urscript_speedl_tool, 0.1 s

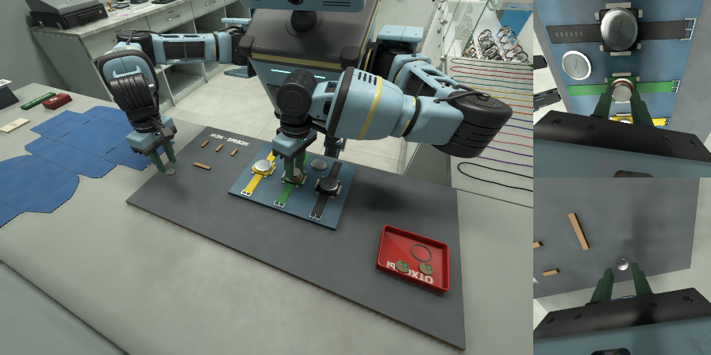R -302 444 507, 1 100 0, -44 1 -90, 32. L 47 438 454, 0 100 0, -66 0 -75, 31. Base. Camera 493, -4 71 70, 100 5 0

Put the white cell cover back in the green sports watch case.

speedl(in_tool([0.000, 0.000, 0.000, 0.00, 0.00, 0.00]), a=5) # right
rq_move(180) # right
speedl(in_tool([0.000, 0.000, 0.018, 0.00, 0.00, 0.00]), a=5) # left
rq_move(190) # left
set_base([0.000, 0.000, 0.00])
